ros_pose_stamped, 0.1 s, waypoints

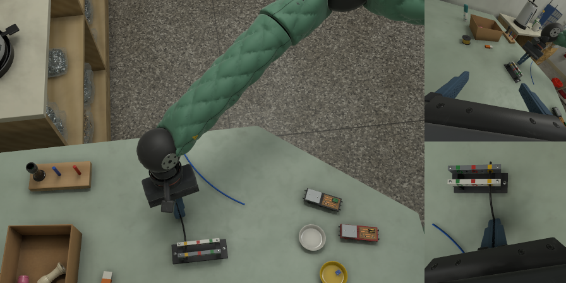R 870 -473 822, 3 34 -94, 100 -8 0, 2. L 878 -138 951, 39 -77 -50, -82 -54 20, 110. Camera 910 -134 1902, -15 -39 -91, -91 41 -2
right_pose: {position: {x: 0.8702, y: -0.4732, z: 0.8219}, orientation: {x: -0.722, y: -0.669, z: -0.129, w: 0.120}}
right_gripper: {position: 0.0021}
left_pose: {position: {x: 0.8782, y: -0.1384, z: 0.9513}, orientation: {x: 0.785, y: -0.368, z: 0.391, w: 0.309}}
left_gripper: {position: 0.1100}

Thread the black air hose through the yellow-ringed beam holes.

right_pose: {position: {x: 0.8730, y: -0.4454, z: 0.8301}, orientation: {x: -0.723, y: -0.668, z: -0.128, w: 0.121}}
right_gripper: {position: 0.0000}
left_pose: {position: {x: 0.8781, y: -0.1382, z: 0.9511}, orientation: {x: 0.785, y: -0.368, z: 0.391, w: 0.309}}
